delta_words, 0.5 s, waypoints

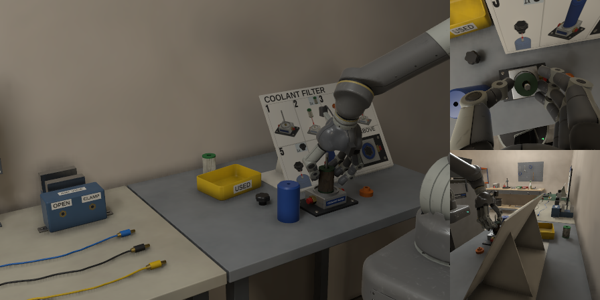R 257 510 1332, -14 90 42, 95 0 32, 45, tips 0 -35 176, 30 33 178, 0 34 178, -30 34 178. Camera 607, -1 31 95, 100 3 0

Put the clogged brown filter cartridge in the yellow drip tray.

R up 1 tipaway 0 close 21t500510498i500493499m500493499r500492499
